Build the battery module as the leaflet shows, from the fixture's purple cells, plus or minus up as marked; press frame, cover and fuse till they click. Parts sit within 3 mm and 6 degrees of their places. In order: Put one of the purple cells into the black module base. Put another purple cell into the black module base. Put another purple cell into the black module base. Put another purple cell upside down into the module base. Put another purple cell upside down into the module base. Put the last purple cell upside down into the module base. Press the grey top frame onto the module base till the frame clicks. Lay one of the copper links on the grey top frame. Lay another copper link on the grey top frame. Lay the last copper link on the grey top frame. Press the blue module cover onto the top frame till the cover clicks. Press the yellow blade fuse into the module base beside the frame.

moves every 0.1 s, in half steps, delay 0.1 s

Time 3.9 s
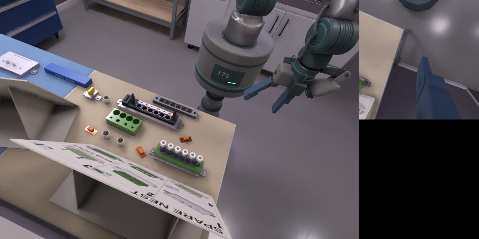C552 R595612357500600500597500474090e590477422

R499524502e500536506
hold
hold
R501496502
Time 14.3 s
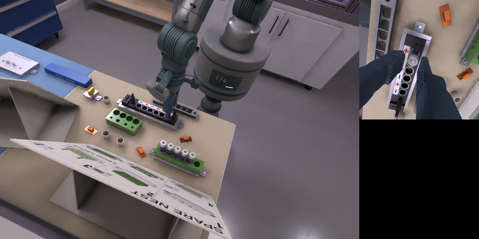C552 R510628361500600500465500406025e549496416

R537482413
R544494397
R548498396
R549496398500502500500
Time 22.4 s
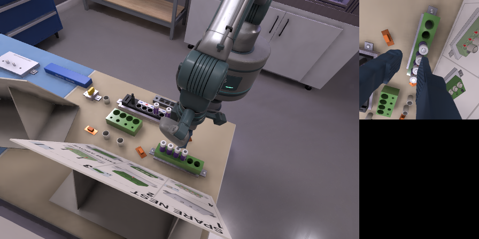C552 R522623321500600500465500406029e554508398

R508520488
hold
hold
hold
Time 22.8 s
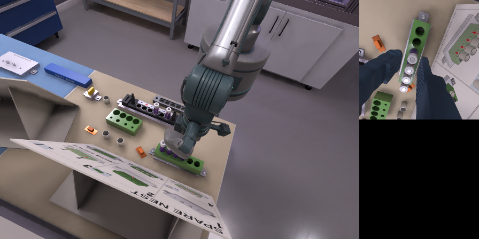C552 R523626318500600500465500406029e555512394

hold
R501508504
R503518503
R503532503
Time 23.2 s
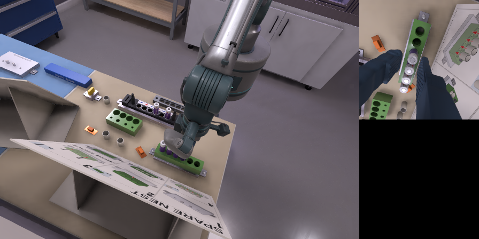C552 R523627318500600500465500406029e555512394

R503540503
R502532506
R502516506500500500483
R501502504
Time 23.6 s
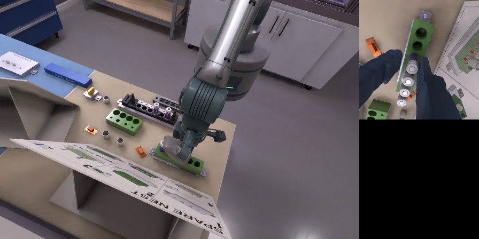C552 R524635318500600500465500406029e554515391

R501500504
hold
hold
hold
R501498502500500500493
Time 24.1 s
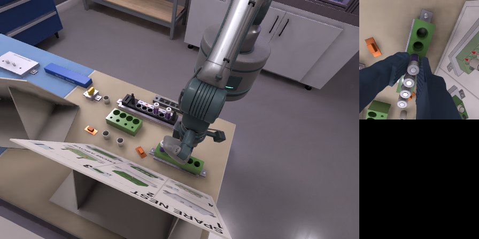C552 R524635319500600500465500406017e554516391

R501498502500500500504
hold
hold
R503486501
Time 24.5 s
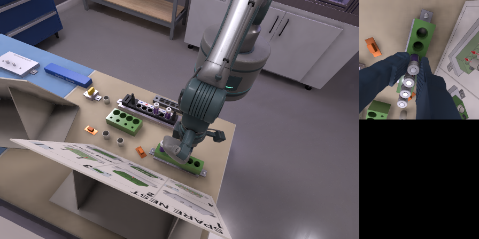C552 R524635319500600500465500406017e554516391

R501470504
R503450507
R502440516
R502444551502500499500
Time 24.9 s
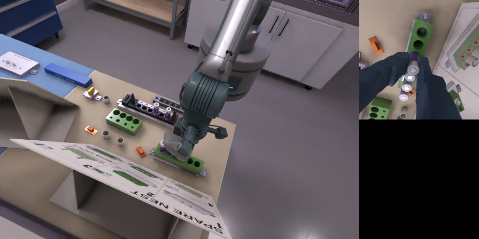C552 R524630319500600499465499406017e555513393

R501456581
R490466596
R474470595
R451474583
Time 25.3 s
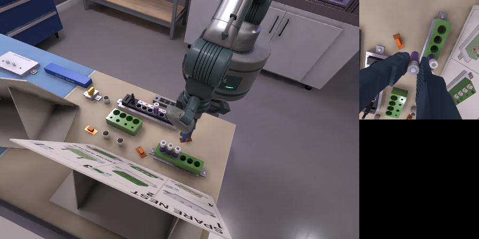C552 R523620333500600499465499406017e556501405

R429478572
R416482565
R412486561
R417500564
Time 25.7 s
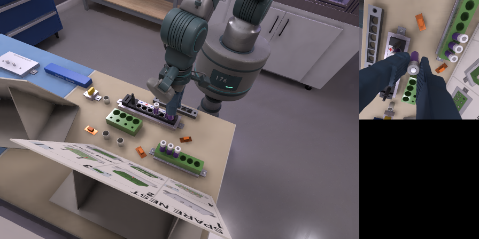C552 R509616349501600500465500406017e551496414

R425518567
R437540571
R449554569
R468554551
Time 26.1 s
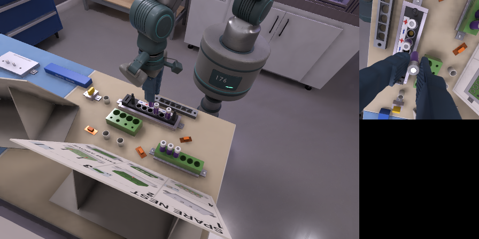C552 R492620363501600500465500406017e542497419

R484544530
R496522512
R501506504
hold
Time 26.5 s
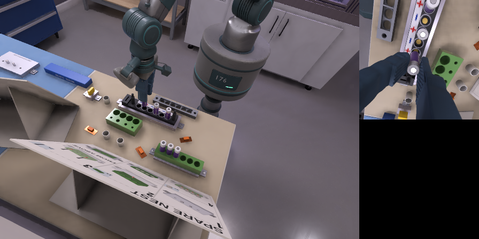C552 R487630370501600500465500406017e537500419

hold
R503510501
R503524501
R503530501
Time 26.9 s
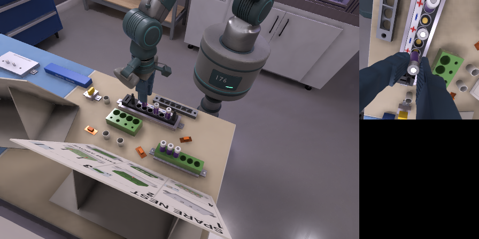C552 R487630370500600500465500406017e536501419

R503526501
R503518501
R503510501
R503504501
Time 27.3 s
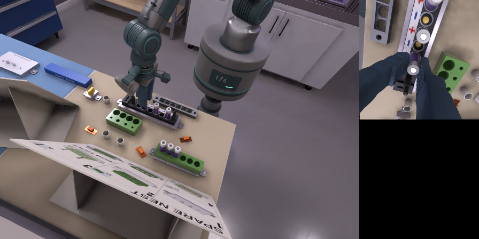C552 R487637370500600500465500406017e534504417

hold
hold
R503496501498500501510
R503496501498500501508
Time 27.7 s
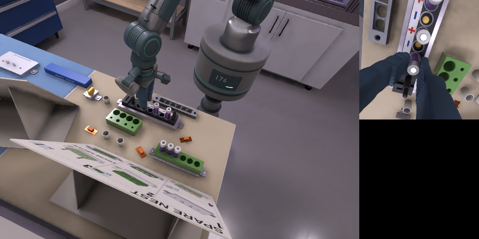C552 R487638370500600500465500406017e534504416

hold
hold
R501496502
R502482499
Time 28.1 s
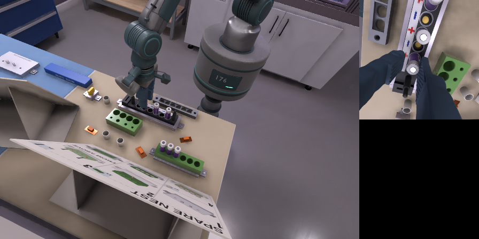C552 R487637370500600499465500406025e534504417

R501464497
R501438497
R507424495501500504504
R523440472505500513500
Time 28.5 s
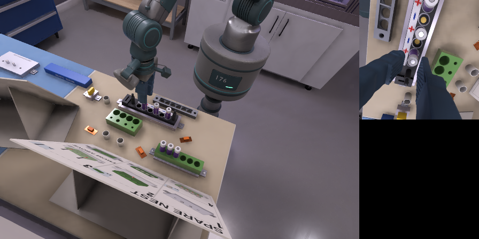C552 R487628369500600499465499406025e536501419

R543472445511500524500
R555492425515500533500
R558494418514500537500
R559488420514500537500
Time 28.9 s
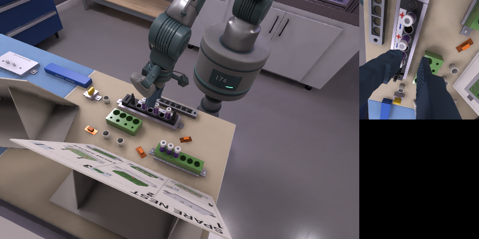C552 R496623357481598507465500406029e547498414

R558482422514500537500
R558480421514500537500
R558484421513500536500
R558494421513500536500
